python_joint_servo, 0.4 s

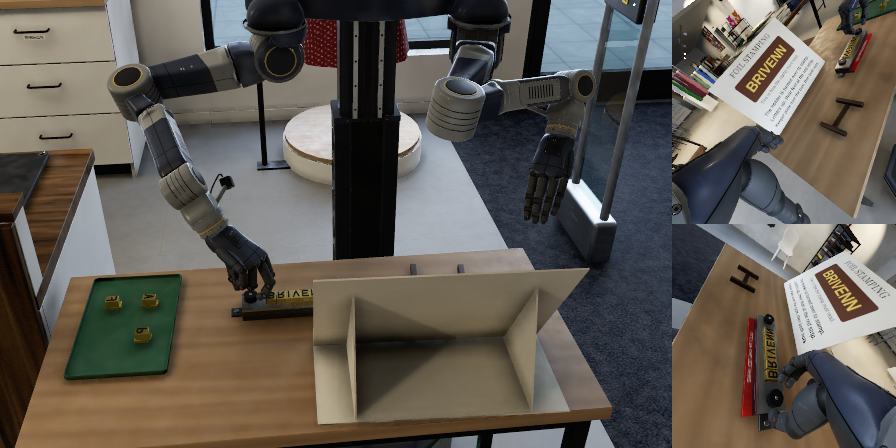R joints 80 76 -107 95 106 -50 -58, 421 -282 61, 0 0 -100, 48 88 0, 38, tips 15 21 124, 24 73 125, 6 73 125, -10 40 66, -22 39 60. L joints -17 86 100 129 -58 -114 -139, 318 300 163, 0 0 -100, -86 50 0, 96, tips 15 12 123, 21 -106 124, 4 -106 125, -13 -107 122, -28 -104 102. Torso joints 638. Base. Camera 1561 -200 927, -84 6 -54, 8 100 -1
right.servo_j([1.405, 1.331, -1.874, 1.666, 1.850, -0.873, -1.006])
right.gripper.move(0.038)
right.move_thumb(0.015, 0.021, 0.124)
right.move_index(0.024, 0.073, 0.125)
right.move_middle(0.006, 0.073, 0.125)
right.move_ring(-0.010, 0.040, 0.066)
right.move_little(-0.022, 0.039, 0.060)
left.servo_j([-0.294, 1.508, 1.738, 2.259, -1.009, -1.997, -2.432])
left.gripper.move(0.096)
left.move_thumb(0.015, 0.012, 0.123)
left.move_index(0.021, -0.106, 0.124)
left.move_middle(0.004, -0.106, 0.125)
left.move_ring(-0.013, -0.107, 0.122)
left.move_little(-0.028, -0.104, 0.102)
torso.move(0.638)
base.move(0.000, 0.000, 0.000)

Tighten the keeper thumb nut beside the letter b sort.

right.servo_j([1.393, 1.306, -1.911, 1.636, 1.840, -0.841, -1.033])
right.move_index(0.024, 0.074, 0.125)
right.move_ring(-0.010, 0.040, 0.067)
right.move_little(-0.021, 0.039, 0.060)
left.servo_j([-0.293, 1.510, 1.732, 2.259, -1.013, -2.000, -2.430])
torso.move(0.637)
